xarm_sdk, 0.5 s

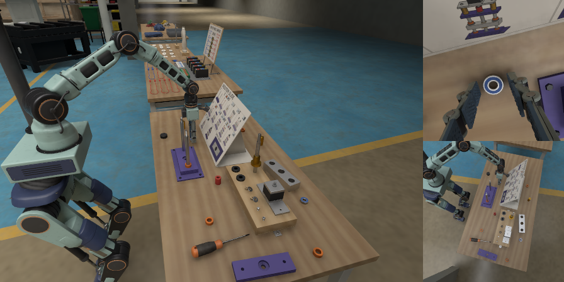R 569 250 26, 0 0 -100, 0 -100 0, 46. Base. Camera 377 -860 699, 22 82 -53, 97 -26 0
arm.set_servo_cartesian([568.9, 249.6, 26.2, 179.9, -0.1, -0.2])
arm.set_gripper_position(283)
base.move(0.0, 0.0, 0.0)

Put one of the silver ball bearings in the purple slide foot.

arm.set_servo_cartesian([568.8, 249.5, 26.3, 179.9, -0.1, -0.6])
arm.set_gripper_position(111)
